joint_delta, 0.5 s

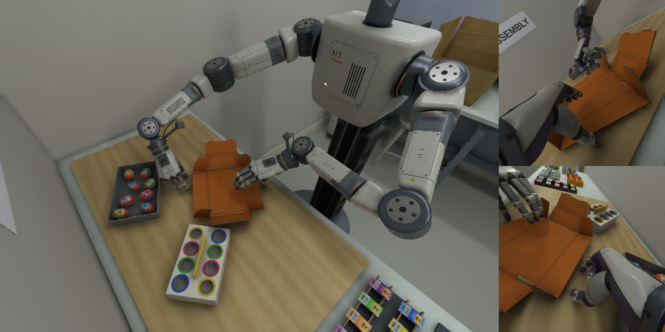R joints 69 27 -84 36 125 -74 -66, 625 -204 26, -34 13 -93, 36 93 0, 25, tips 15 19 125, 15 74 126, 6 43 74, -10 40 66, -21 39 60. L joints 58 27 -101 119 -6 -70 85, 450 -44 48, 32 -17 -93, -83 42 -36, 93, tips 15 7 124, 21 -100 126, 4 -101 125, -13 -102 122, -28 -101 104. Torso joints 731. Base. Camera 790 381 688, -43 -55 -71, -80 60 2

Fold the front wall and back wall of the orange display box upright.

R492530497571493529531501t500500500i500500500m500500500r499500500l500500500 L510484498465509521506501t500500500i500499500m500500500r500499500l500500500 T502
